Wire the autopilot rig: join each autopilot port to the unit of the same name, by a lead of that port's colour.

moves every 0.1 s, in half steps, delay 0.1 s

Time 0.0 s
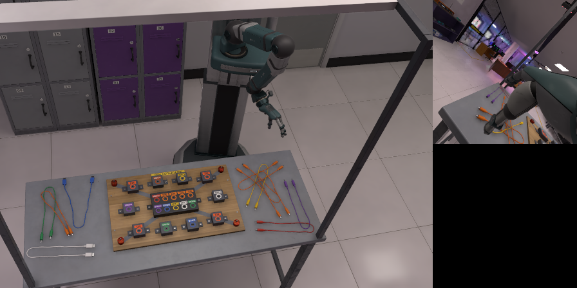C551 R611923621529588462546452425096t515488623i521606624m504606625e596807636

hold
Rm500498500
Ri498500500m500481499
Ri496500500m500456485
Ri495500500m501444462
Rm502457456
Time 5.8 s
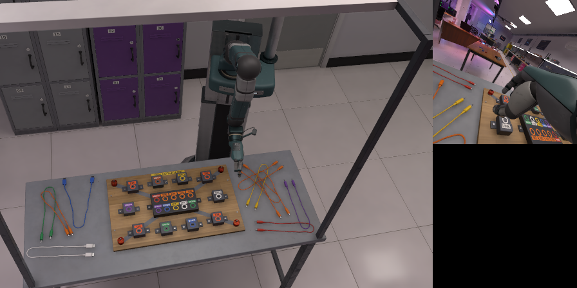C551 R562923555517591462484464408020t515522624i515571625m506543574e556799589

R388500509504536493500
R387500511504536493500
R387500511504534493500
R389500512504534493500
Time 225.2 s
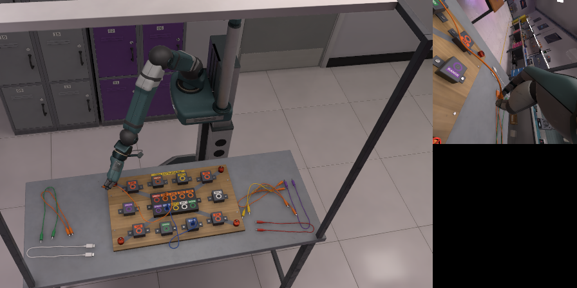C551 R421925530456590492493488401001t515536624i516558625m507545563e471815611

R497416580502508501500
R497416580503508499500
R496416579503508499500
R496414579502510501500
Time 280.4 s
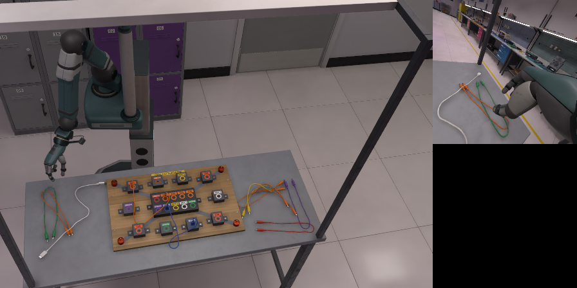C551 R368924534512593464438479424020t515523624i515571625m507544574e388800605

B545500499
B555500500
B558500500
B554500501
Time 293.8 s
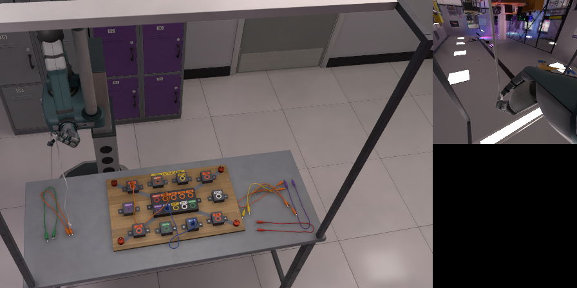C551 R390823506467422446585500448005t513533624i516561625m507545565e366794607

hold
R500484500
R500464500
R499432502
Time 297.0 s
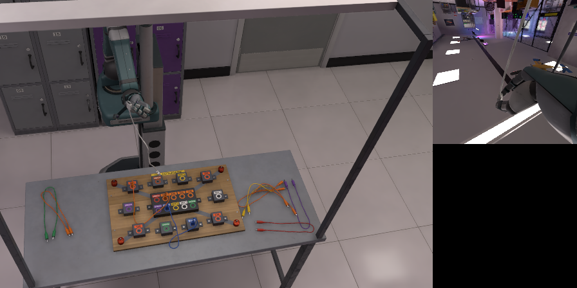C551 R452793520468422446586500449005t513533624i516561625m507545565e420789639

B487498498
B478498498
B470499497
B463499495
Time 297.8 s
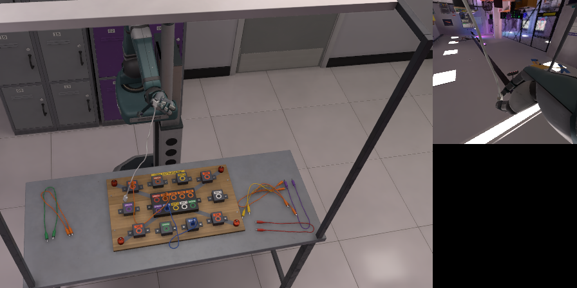C551 R477793527468422446586500449005t513533624i516561625m507545565e441789645

B436500494
B433500495
B430500495
B428501494
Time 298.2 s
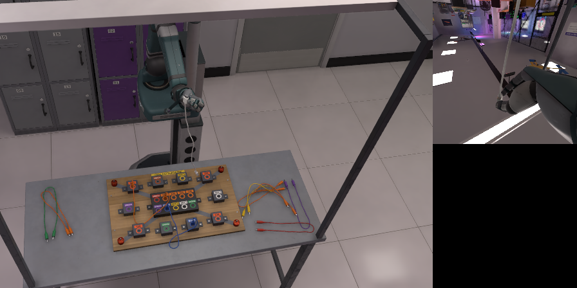C551 R503793533468422446586500449005t513533624i516561625m507545565e467789652

B426501495
B425501497
B425501498
B426501497
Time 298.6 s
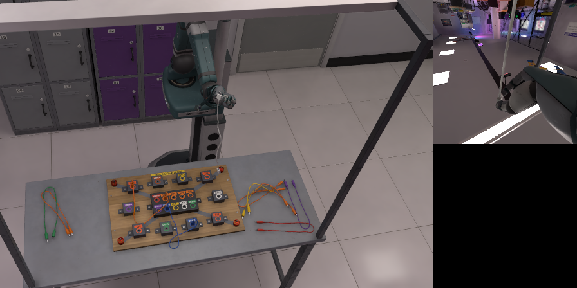C551 R532793541468422446586500449005t513533624i516561625m507545565e497789659

B427501498
B429501499
B433501500
B436501501
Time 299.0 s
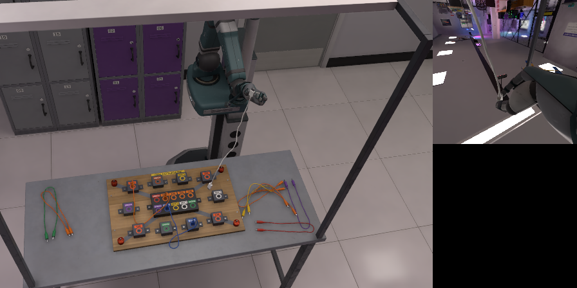C551 R561793548467422446586500448005t513533624i516561625m507545565e526789667

B441501501
B446501501
B451501502
B457501502
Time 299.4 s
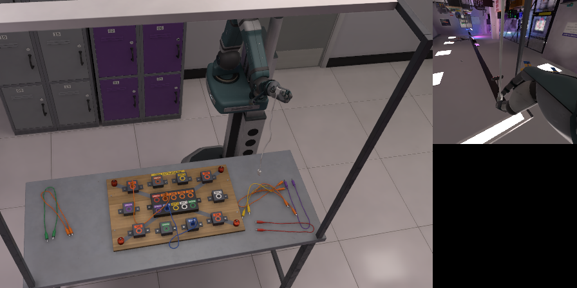C551 R584793554467422446585500448005t513533624i516561625m507545565e551789673

B463500502
B470500502
B477500501
B485500500
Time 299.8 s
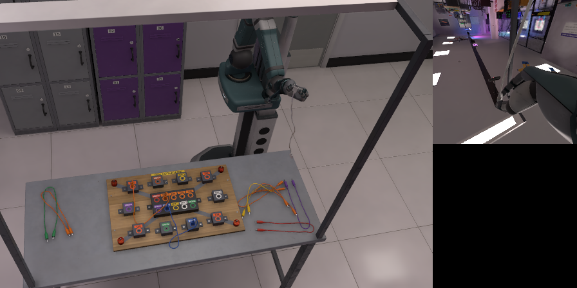C551 R599793557467422446586500448005t513533624i516561625m507545565e567789677

B493500500
hold
hold
hold
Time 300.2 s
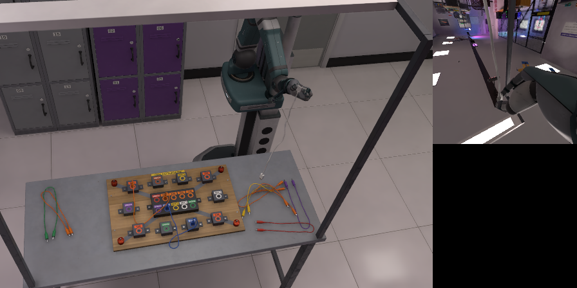C551 R602793558467422446586500448005t513533624i516561625m507545565e571789678

hold
hold
hold
hold
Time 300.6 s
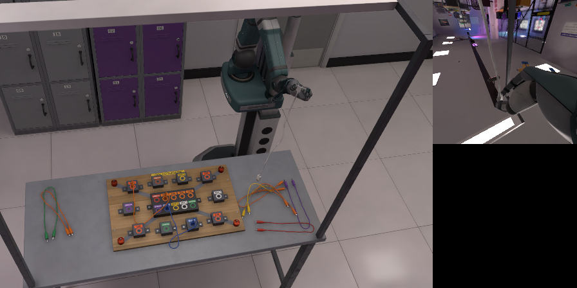C551 R602793558467422446586500448005t513533624i516561625m507545565e570789678

hold
R485500498500504500500
R466500494500508500500
R435500488500514500500
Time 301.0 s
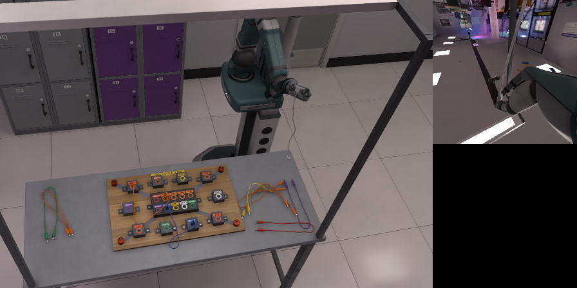C551 R600793558467422447585500447005t513533624i516561625m507545565e570789678

R411500482500518500500
R394498482500522500500
R388498485500522500500t500506498i501493497
R388500490501522498500t500507498i501492497m500500499
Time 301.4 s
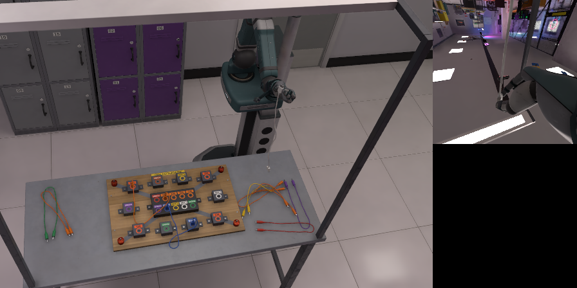C551 R582793554460422452577500436005t513533624i516561625m507545565e568789677

R395500494501522498500t500509497i501491497
R419500496500516500500t500510497i501490497m500500498
R445500498498512499500t501512497i501489497
R470500499t502510497i502490497
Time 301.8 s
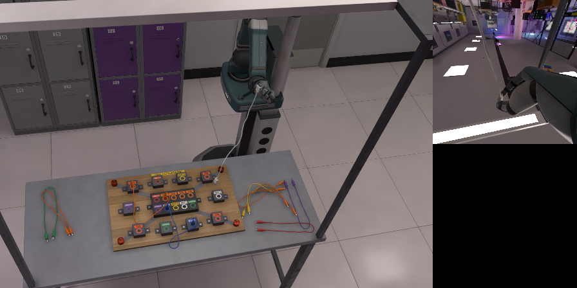C551 R563793553454422457568500426004t512533624i516560625m507545563e566789677

Rt501506498i501494498
Rt502504499i501495499m500500501
Rt501504499
Rm500500502
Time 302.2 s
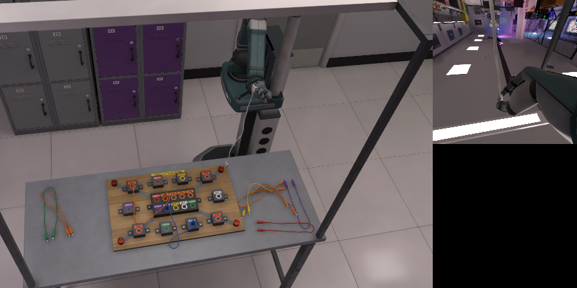C551 R561793553453422458567500425005t512533624i516561625m507545563e566789677

B499500500
B491500500
B476500500
B460500500
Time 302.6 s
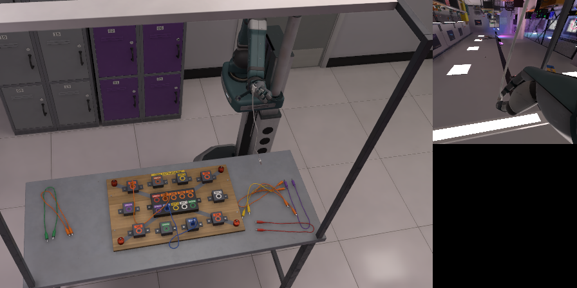C551 R562793554452423458566499425005t513532624i516561625m507545565e567789677

B450500501
B448500501
B455500501
B468500500
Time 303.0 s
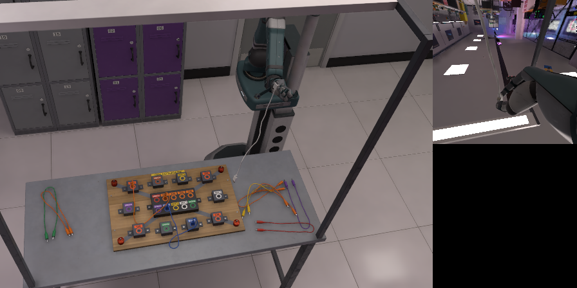C551 R583793559453422458567500425005t513532624i516561625m507545565e585789681

B484500500
B491500497
B484500492
B470500485
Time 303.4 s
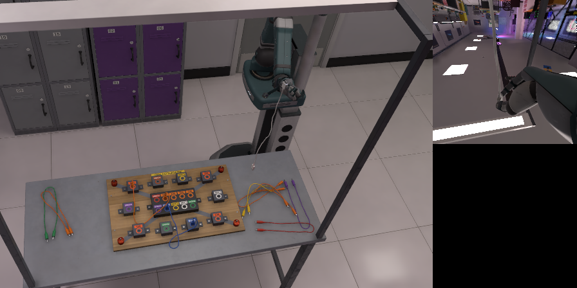C551 R588793560452423458566499425005t513532624i516561625m507545565e594789684

B456501479
R508498502 B446501474
B439502471
B437502470
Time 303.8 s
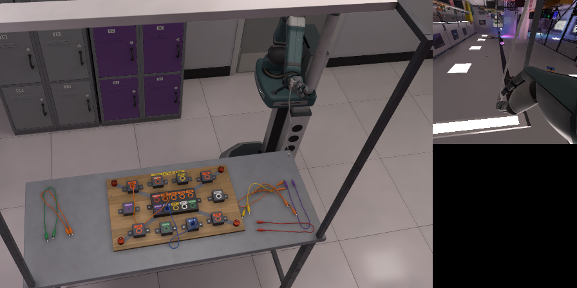C551 R599793566450422462561500421005t513532624i516561625m507545565e610789688

B436502471
B439501473
B445501475
B455501478
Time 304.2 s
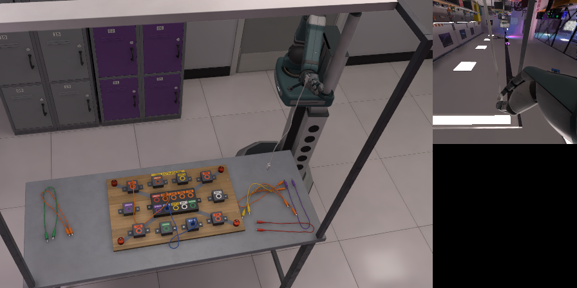C551 R614793572447422466555500416005t513532624i516561625m507545565e634789693

R495500501 B466501484
R496500500t502505499 B479500491
hold
hold
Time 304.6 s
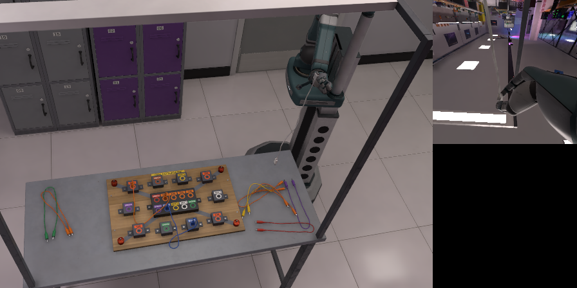C551 R621793575446422468551500414005t513532624i516561625m507545565e649789695

hold
hold
hold
hold
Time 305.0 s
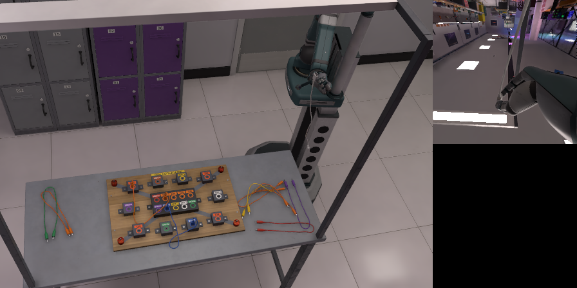C551 R620793575446422468551500414005t514532624i516561625m507545565e649789695

hold
hold
hold
hold
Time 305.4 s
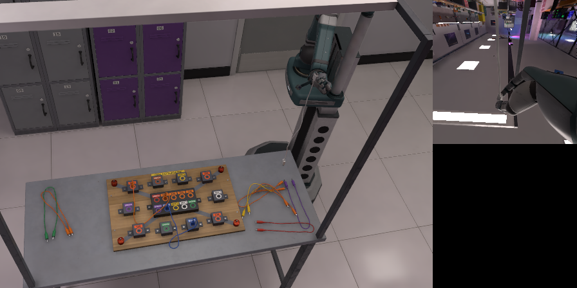C551 R620793575446422468551500414005t514532624i516561625m507545565e649789695

hold
hold
hold
hold
